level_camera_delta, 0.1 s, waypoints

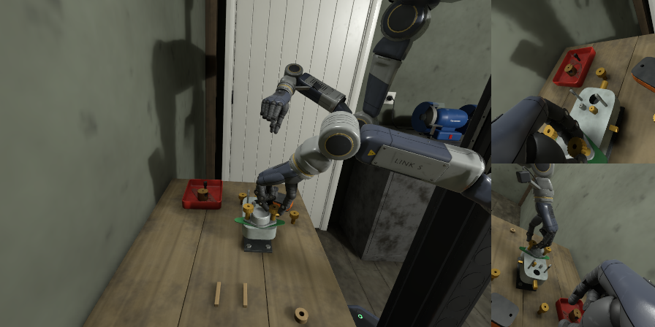R 109 203 780, -15 95 -27, -45 -31 -84, 10, tips 15 29 125, 15 65 125, 6 43 74, -10 40 66, -21 39 59. L 90 316 484, 0 100 0, 79 0 -62, 17, tips 15 -31 124, 24 -63 126, 6 -64 124, -9 -41 57, -21 -40 52. Base. Camera 430, 2 39 92, 100 -6 0

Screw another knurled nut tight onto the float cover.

R500500500500500500501t500499500i499500501m500500500r500500500l500499499 L500500500500550500485t501487496i498511497m500505498r500500500l500500500 B500500500
